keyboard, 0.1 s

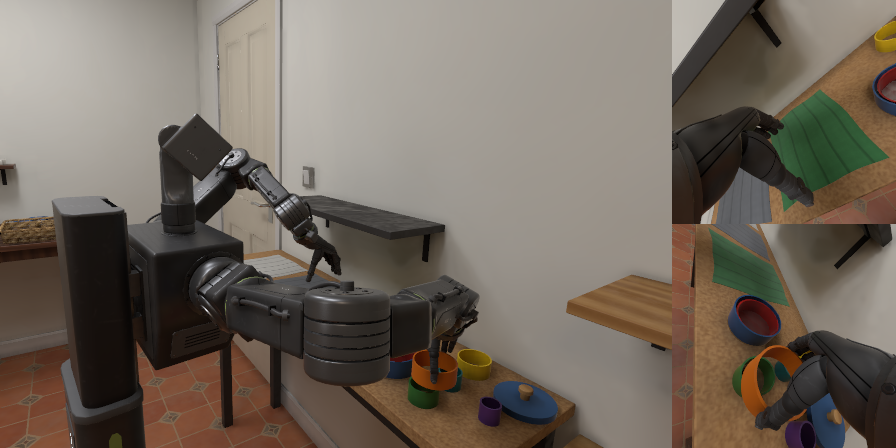R 208 430 711, 0 100 0, 20 1 98, 81, tips 12 -9 103, 18 89 104, 4 87 105, -11 83 102, -23 84 88. L -21 348 995, 0 100 0, -77 0 -64, 81, tips 13 10 103, 18 -89 104, 3 -90 105, -11 -90 102, -24 -88 86. Base. Camera 519, 1 20 98, 100 -3 0

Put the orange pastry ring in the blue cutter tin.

R> a6 w13 e2 x11
